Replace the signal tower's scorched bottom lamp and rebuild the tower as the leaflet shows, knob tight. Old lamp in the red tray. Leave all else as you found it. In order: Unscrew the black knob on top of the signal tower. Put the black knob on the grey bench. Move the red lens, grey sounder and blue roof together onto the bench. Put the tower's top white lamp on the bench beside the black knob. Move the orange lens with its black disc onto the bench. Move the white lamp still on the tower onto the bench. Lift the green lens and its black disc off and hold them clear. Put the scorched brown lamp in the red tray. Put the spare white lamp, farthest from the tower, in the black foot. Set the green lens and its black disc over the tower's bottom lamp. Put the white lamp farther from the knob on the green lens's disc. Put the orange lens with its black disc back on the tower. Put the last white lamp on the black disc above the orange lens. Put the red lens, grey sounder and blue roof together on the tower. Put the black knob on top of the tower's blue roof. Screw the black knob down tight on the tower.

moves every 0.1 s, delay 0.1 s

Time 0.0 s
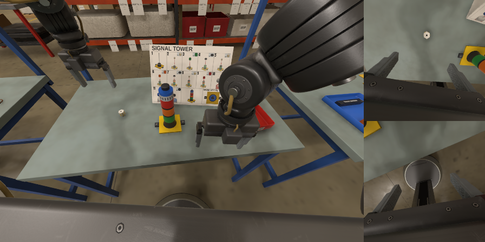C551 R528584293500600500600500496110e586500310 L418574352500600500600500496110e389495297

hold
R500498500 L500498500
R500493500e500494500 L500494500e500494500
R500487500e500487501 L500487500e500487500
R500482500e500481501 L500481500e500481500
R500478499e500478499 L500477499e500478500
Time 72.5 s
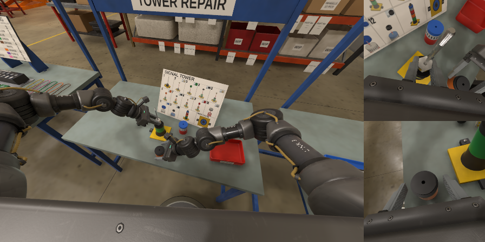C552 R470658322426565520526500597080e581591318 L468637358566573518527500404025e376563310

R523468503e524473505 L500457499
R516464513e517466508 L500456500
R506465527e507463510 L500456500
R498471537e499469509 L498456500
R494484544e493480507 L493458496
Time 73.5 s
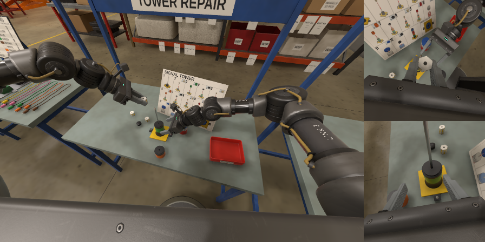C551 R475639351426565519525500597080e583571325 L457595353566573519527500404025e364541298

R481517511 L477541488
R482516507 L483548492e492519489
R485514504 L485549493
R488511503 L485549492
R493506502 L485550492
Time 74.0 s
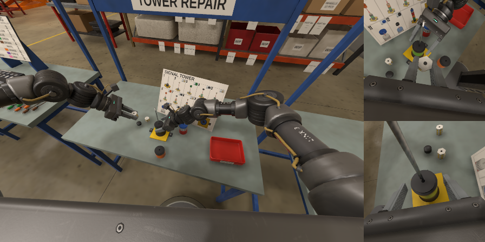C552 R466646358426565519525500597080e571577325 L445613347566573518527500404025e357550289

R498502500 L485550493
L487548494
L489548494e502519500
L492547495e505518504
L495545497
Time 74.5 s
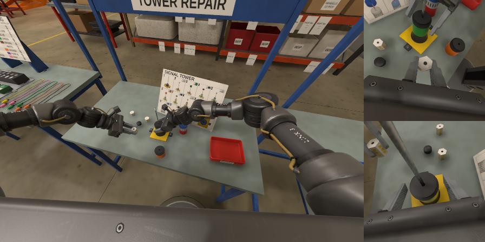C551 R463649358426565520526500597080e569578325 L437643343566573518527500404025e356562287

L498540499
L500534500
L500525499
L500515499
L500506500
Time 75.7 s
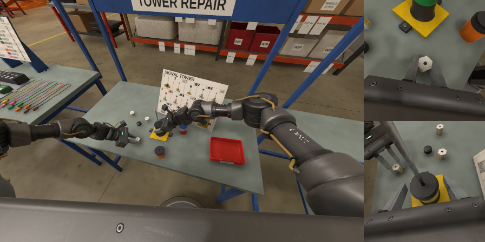C551 R463649358426564520526500597078e569579324 L436665342566573518527500404025e360574290

R500499500500500500460
R500499500500500500490
R500500500500500500490
R500496500500500500490 L497496500
R501488500 L492490498
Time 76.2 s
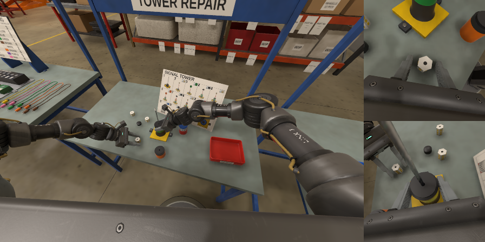C551 R463649358426564520526500597055e569579324 L436665342566573518527500404050e360574290

R501477500 L490480498
R500466499 L491470500
R500459500e505471506 L504467506e496482500
R500457500e505468506 L526471514e508487516
R501457500e503469505 L541476521
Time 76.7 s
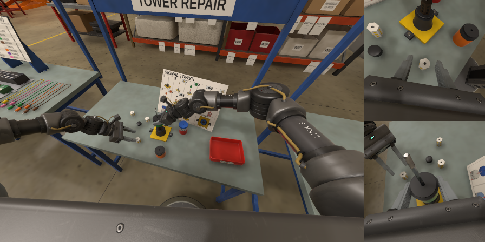C551 R464635359426564520526500597055e572570327 L433653343566573519527500404050e357567287

R501458501e504471503 L545479523
R500457501e502471502 L542481521
R500457500e503471501 L537483517
R501457502e504471500 L531492513
R504459505e503472499 L524508508
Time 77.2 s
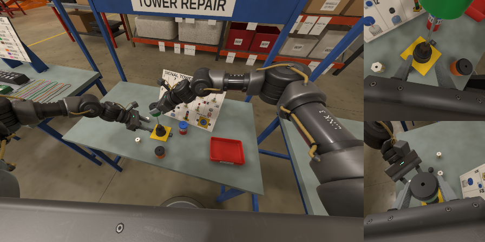C551 R464610359426564520526500597055e574554328 L456642355566573518527500404050e368564302

R510466517 L519517506
R518481531 L517520505
R523491542 L517518505
R526499544 L514516504
R527501544 L510511502
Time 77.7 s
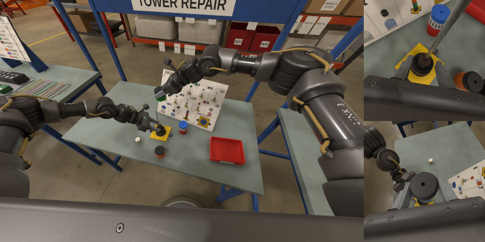C551 R472597373426564519525500597055e577544327 L466650358566573518527500404050e377570310

R526500544
R524499542 L500500500
R524500541
R520500534501501500500
R515500524
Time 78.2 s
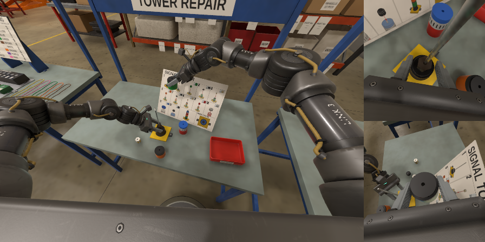C551 R484597395426564519525500597055e572545328 L468652358566573518527500404050e379572311

R508499514
R503499505
hold
hold
hold
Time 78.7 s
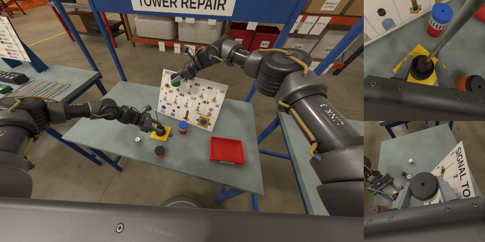C551 R488597402426564520526500597055e568546328 L468652358566573518527500404050e379572311

L500500500500500500460
L500500500500500500460
R500499500 L500500500500500500460
hold
L500500500500500500465
hold
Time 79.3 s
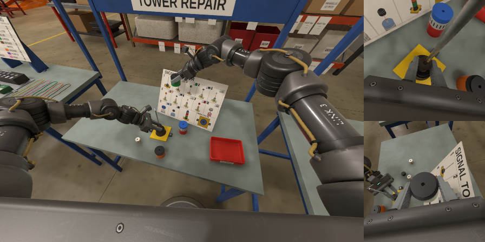C551 R488597402426564520526500597055e568546328 L468652358566573518527500404025e379572311

L500495500
L500488499
L500477500
L500466500
L500459499
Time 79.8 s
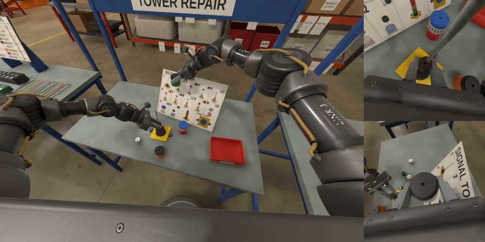C552 R488597402426564520526500597055e568546328 L468645358566573518527500404025e378569310

L500457499e494474499
L500457500e495471499
L500457500
L501457500
L501456500
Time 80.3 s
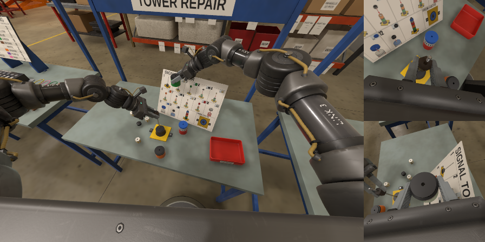C551 R488597402426564520526500597055e567546328 L468622358566573518527500404025e374555309

L503457499
L508458497
L521469493500501501500e512480508
L538485488e524485517
L547498485499501502500
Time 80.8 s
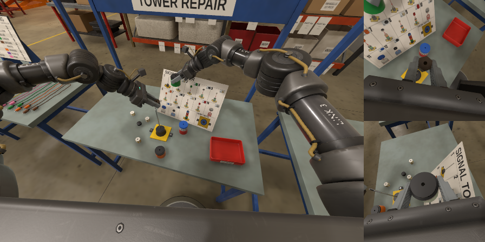C551 R488597402426564520526500597055e568546328 L474602356565573518526500404025e376543310

L551502484
R500500500 L550503484500500501500
L549503483500501501500
L548504483500501501500e543497520
L549508483500501501500e548499519
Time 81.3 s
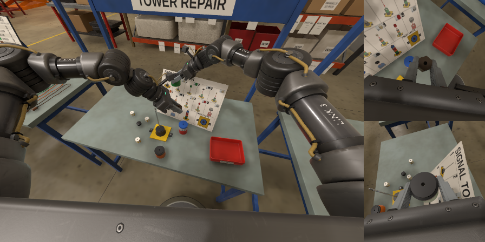C551 R488597402426564520526500597055e568546328 L501603348564575516525500403025e395541323

L549512484500500501500e550504517
L547516485500500501500e549507514
L544522485500501501500
L541525486500501501500
L540528486500500501500
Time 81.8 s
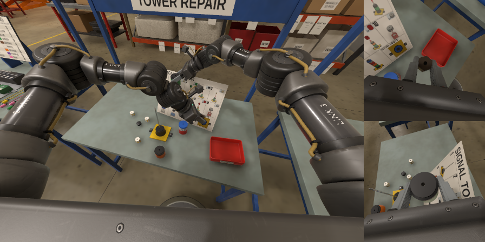C551 R488597402426564520526500597055e567546328 L527612340562577515524500403025e421544331

L539531486500500501500
Re500500500 L538532487500501501500e543522500
L538533487500501501500e543522497
L538533487500500501500e542522495
L538532487500500501500e541524492
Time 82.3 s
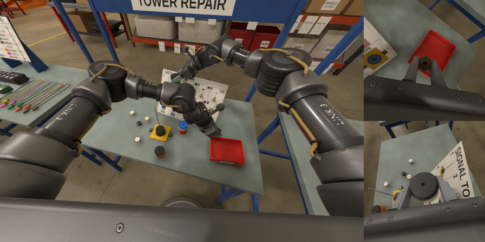C551 R488597402426564520526500597055e567546328 L546628334560578514523500403025e445556333

L537532488e540525489
L535534488500500501500
L529536490
L519538494
L509537497500501500500
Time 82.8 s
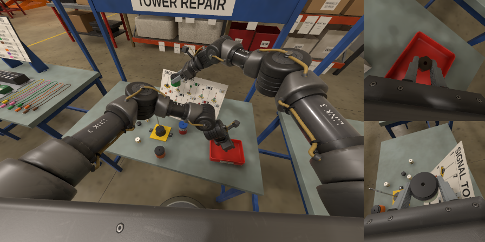C551 R488597402426564520526500597055e567546328 L567649327559580513523500403025e466570327

L502535499e508523491
L499529501e504516494
L499520500
L499511499
hold
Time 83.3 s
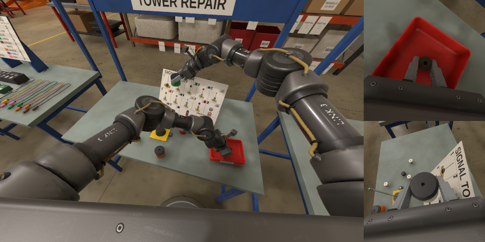C552 R488597402426564520526500597055e568545328 L568663326559580513522500402025e471581322

hold
hold
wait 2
L499501500500499501525
hold
hold
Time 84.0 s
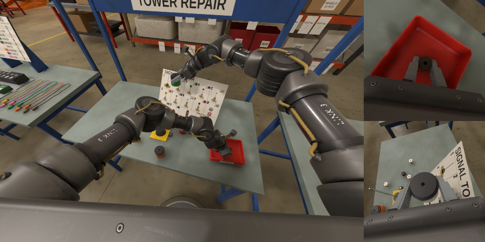C551 R488597402426564520526500597055e567545328 L568664327559580513523500403025e471582322

hold
hold
hold
L500495500
L498487499
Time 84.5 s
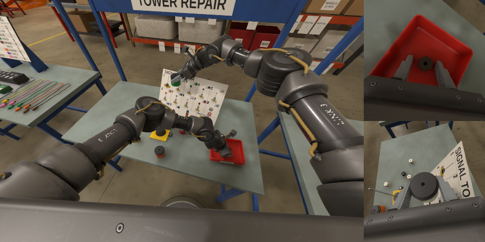C551 R488597402426564520526500597055e567545328 L568664326558580513523500403050e471582322

L495478499
L493469499
L485467500500499500500e484476512
L473471501500496500500e476478513
L461480503500494501500e467484513
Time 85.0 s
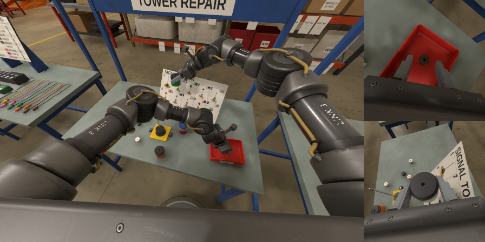C551 R488597402426564520526500597055e567546328 L564652326558580514523500403050e466574326

L452491505499492501500e461491511
L447497507499490501500e458494509
L446499507500490502500
L447500506499490502500
L447500506499490501500e456497502
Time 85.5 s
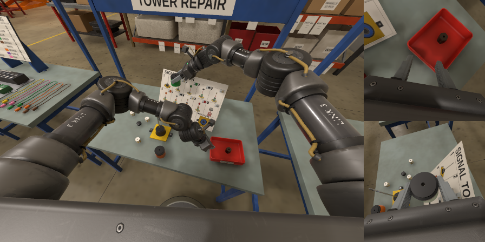C552 R488597402426564520526500597055e568546328 L536646329553581523540500408050e445568331

L447500506499490501500e458493500
L446499506499490502500
L446499506499490502500
L446500506499490502500
L446500507499490502500e456494491
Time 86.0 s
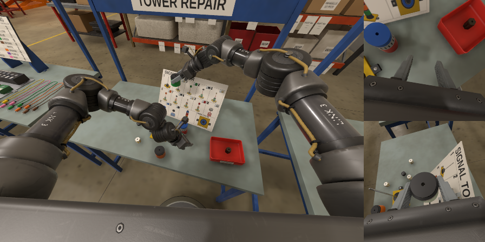C551 R488597402426564520526500597055e567546328 L509645332547583531555500417050e420566331

L447499508499490501500e456493487
L448498511499489501500e455492486
L448499515499489501500e457492482
L451499520499490501500
L453499525499490501500
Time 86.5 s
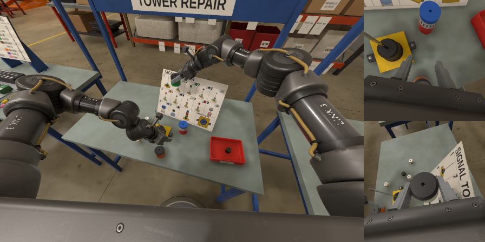C551 R488597402426564520526500597055e568546328 L478645338538584538572500430050e395562323

L455498529499490501500
L457498532499490502500
L457498534499490502500e478491486
L458499533499490501500e481491487
L458499534499489501500
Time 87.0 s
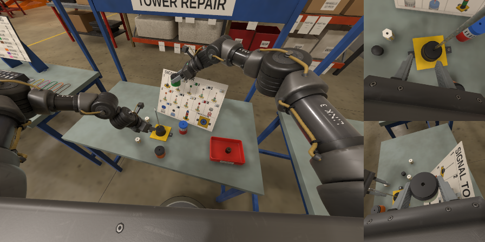C551 R488597402426564520526500597055e568546328 L456644353529586542583500444050e379558313

L459498534499490501500
L458498534499490501500
L458499533499490501500
L459499533499490501500e495495497
L459498533499489500500e498495499
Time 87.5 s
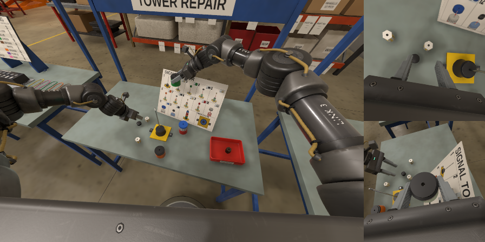C551 R488597402426564520526500597055e568546328 L430643373519587545593500462050e372556308

L459498533499490501500e500496501
L462499530499491501500
L471501523500492501500
L482508514500495501500
L492509506
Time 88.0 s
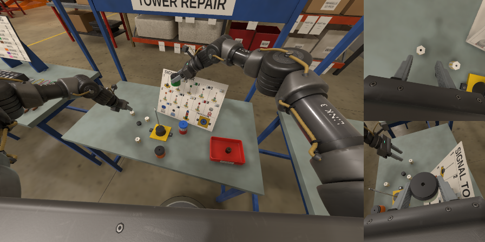C552 R488597402426564520526500597055e568545328 L411643388510588546598500478050e373555309

hold
hold
hold
L501504503503499499500
L502509507507498498500
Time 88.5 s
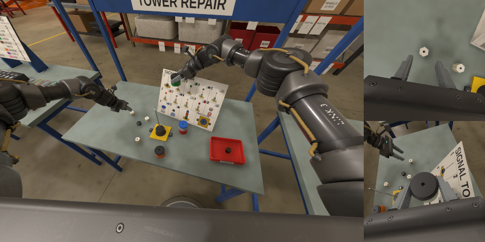C551 R488597402426564520526500597055e568545328 L409645389510588547598500479050e374557309

L502515511511497498500
L503519513514496497500
L503522513513496497500
L502523512511497498500e505523499
L502521509507498499500e507517501
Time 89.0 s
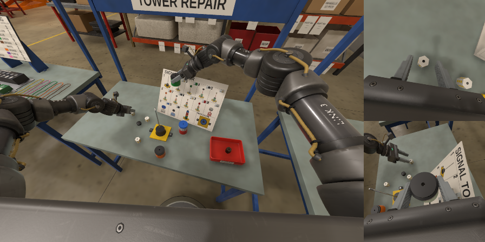C551 R488597402426564520526500597055e568545328 L411655396510576564599500485050e373567307

L502519505e508514503
L502517504e508513503
L501514503501500500500e507510503
L500508501
hold
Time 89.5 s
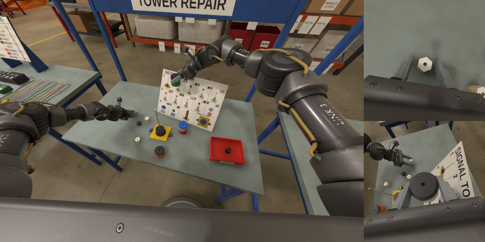C551 R488597402426564520526500597055e568546328 L411665398509573567599500486050e377575309

hold
L500499500500500500460
L500500500500500500460
L500500500500500500460
L501500500500500500460
L501499500500500500471
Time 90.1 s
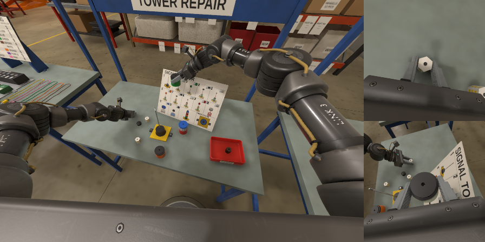C551 R488597402426564520526500597055e568546328 L411665398509573567599500486026e378576309

hold
L500498500
L499491500
L500481499
L503468498500502500500
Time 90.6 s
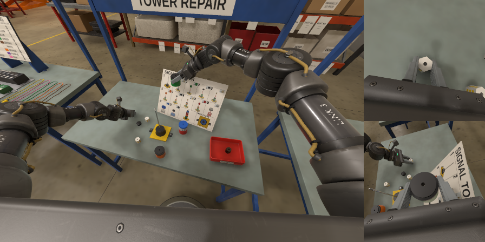C552 R488597402426564520526500597055e568546328 L411662398509573568599500486025e377575308

L506458496500504500500
L512454492500508500500e486470494
L519455488500513500500
L524462484500516500500
L527469482499518500500
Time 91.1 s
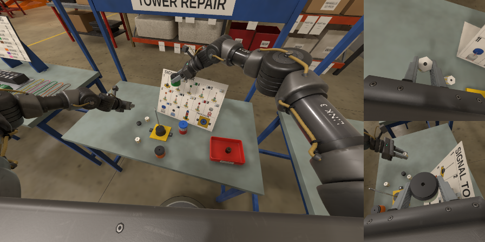C551 R488597402426564520526500597055e567545328 L418640394519573566596500472025e370561305

L528474481499519500500
L529475481500520500500
L529476481500520500500e497484498
L529475480500519500500
L528475480499519500500
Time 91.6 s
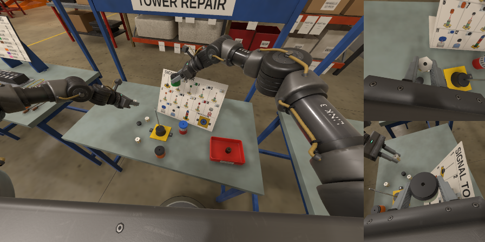C551 R488597402426564520526500597055e568546328 L433626384541573555580500440025e366553302

L528475480499519499500
L528475480500519499500
L528475479500519500500
L527475480500519500500
L527476480500519500500e508483506
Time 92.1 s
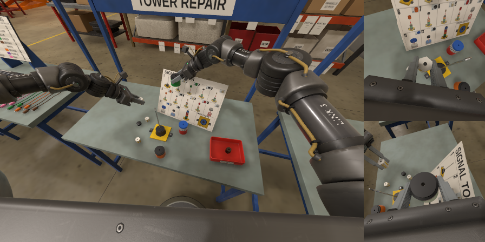C551 R488597402426564520526500597055e568546328 L446614374556573539557500418025e367546302

L527477479500518500500
L528479478499517500500
L528488479499512500500
L526497482500507500500
L521502485
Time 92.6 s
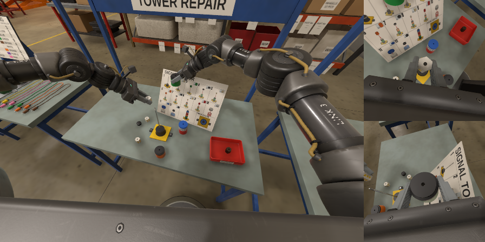C551 R488597402426564520526500597055e567546328 L463603362565573519529500404025e372539306

L515504489500501500500
L508503494
hold
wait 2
L500502499
L500508499
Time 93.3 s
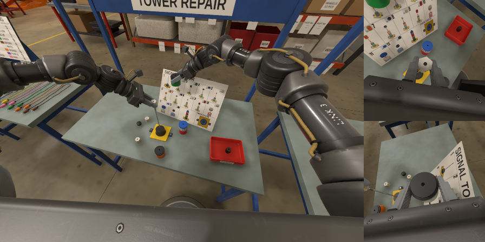C551 R488597402426564520526500597055e568546328 L468604358566573518527500404025e374539308

L500514500
L500519500e500509502
L500523500e502510503
L500524500e502513503
L500526499e502514503
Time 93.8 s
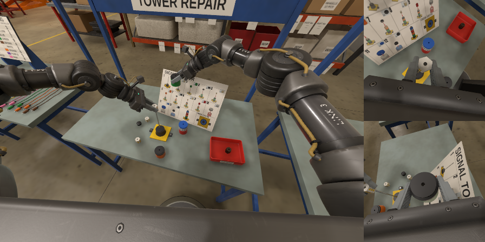C551 R488597402426564520526500597055e568546328 L468611358566573518527500404025e374544309

L500528500
L500532500
L500535499
L500537499
L499537500
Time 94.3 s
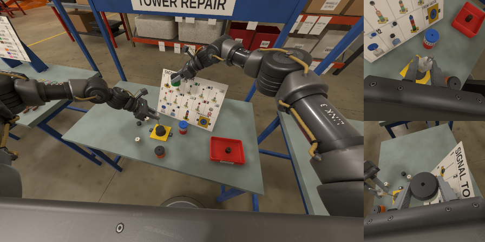C551 R488597402426564520526500597055e568545328 L468629358566573518526500404025e376553311

L500536500e506519503
L500534499e507518503
L500530500e506518502
L500523500e505516501
L500515499e504511501
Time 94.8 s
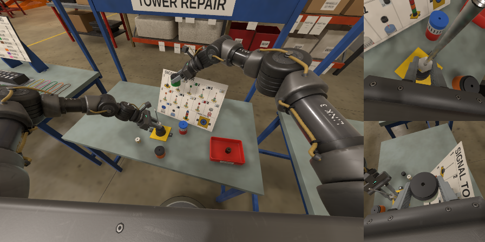C551 R488597402426564520526500597055e568546328 L468648358566573518527500404025e380565313

L500507499e501503500
L500502499
hold
hold
L500500500500500500525
hold
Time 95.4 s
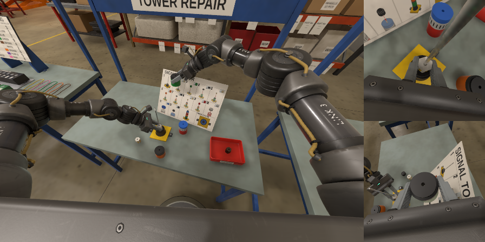C551 R488597402426564520526500597055e568546328 L468652358566573518527500404025e380567313

hold
hold
hold
hold
R500500499 L499498500
R496500493 L495493498
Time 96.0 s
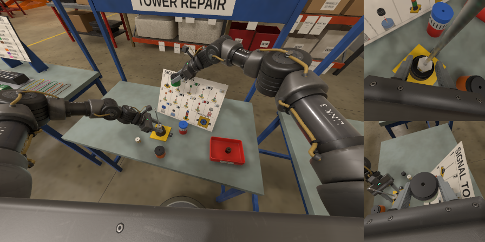C551 R488597402426564520526500597055e568546328 L468653358566573518527500404050e381567313

R492500485e511496498 L489488497
R485499474e516493498 L479481493
R480499465e517495498 L469478489499500502500
R476500458e515501499 L461482483498500505500
R475498457e511499499 L456489481498500508500
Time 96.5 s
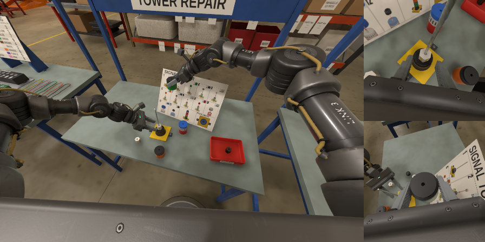C552 R482597391426564520526500597055e574543327 L459644355565574518527500404050e372561308

R475500456499499500500 L453496479498501510500
R475501457 L452500477497501511500
R475501458 L454500478497500510500
R476505459 L459501480497500509500e485488481
R483514469 L471506486497500507500
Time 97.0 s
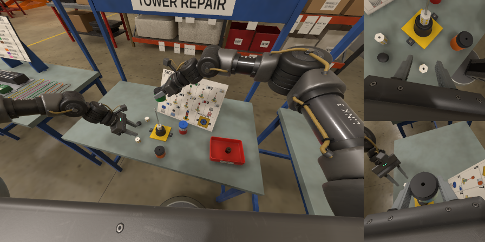C551 R470597370426564520526500597055e576544327 L437642345553584515526501404050e360553294

R490522482 L486510494498500504500
R496524492 L495508499
R500519499 L499503500500500501500
R500510500 L500500499
hold
